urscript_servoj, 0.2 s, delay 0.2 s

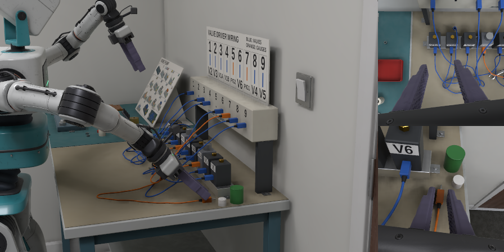R joints 94 53 -122 110 29 -49 90, 589 -265 29, 71 0 -71, 1 -100 0, 23. L joints 100 63 -61 112 87 -108 59, 468 324 324, 43 4 -90, 22 -97 7, 50. Torso joints 376. Base. Camera 264 -1794 626, 18 95 -24, 98 -19 -2
servoj([1.6446, 0.9296, -2.1313, 1.9209, 0.5018, -0.8475, 1.5628]) # right
rq_move(209) # right
servoj([1.7501, 1.1003, -1.0627, 1.9477, 1.5249, -1.8893, 1.0373]) # left
rq_move(156) # left
set_torso([0.376])
set_base([0.000, 0.000, 0.0000])

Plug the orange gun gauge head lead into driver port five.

servoj([1.6091, 0.9201, -2.1253, 1.8966, 0.4674, -0.8336, 1.5823]) # right
